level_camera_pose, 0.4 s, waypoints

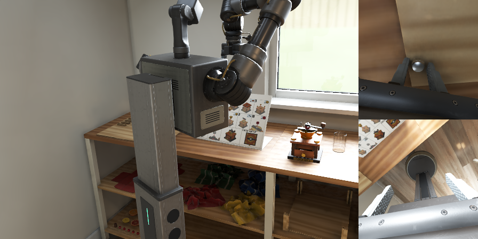R 226 288 1453, 0 100 0, 59 0 -81, 110. L -35 732 1988, 0 100 0, -66 0 75, 37. Base. Camera 755, -2 33 95, 100 6 0
R556572613500600500559500419110 L491683747500600500434500575037 B500500500

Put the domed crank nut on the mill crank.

L491683747500600500433500574002
